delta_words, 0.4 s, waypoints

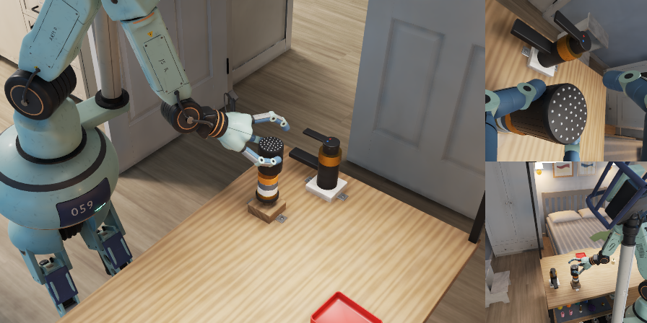R 68 880 1129, 78 56 28, 55 -40 -73, 67, tips 0 -32 146, 43 25 147, -32 28 149. Base. Camera 1084, 0 64 77, 100 0 0

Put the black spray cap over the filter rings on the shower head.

R left 4 down 17 near 8 tipnear 1 close 15t500514495i501500500m513482496
